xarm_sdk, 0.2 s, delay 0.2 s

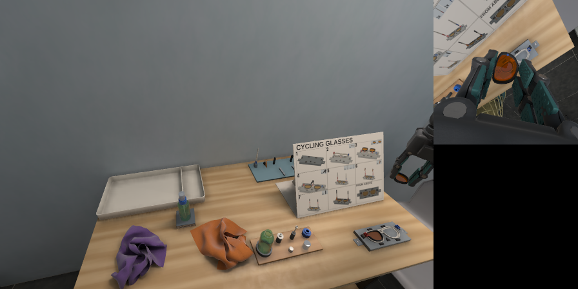R 618 -561 248, 0 1 -100, -62 -78 -1, 35. Base. Camera 138 7 678, 81 7 -59, 9 -100 0
arm.set_servo_cartesian([618.3, -561.1, 248.1, -179.5, 0.3, -38.6])
arm.set_gripper_position(268)
base.move(0.0, 0.0, 0.0)

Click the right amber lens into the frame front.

arm.set_servo_cartesian([564.0, -592.4, 177.6, -180.0, 0.5, -68.1])
arm.set_gripper_position(195)
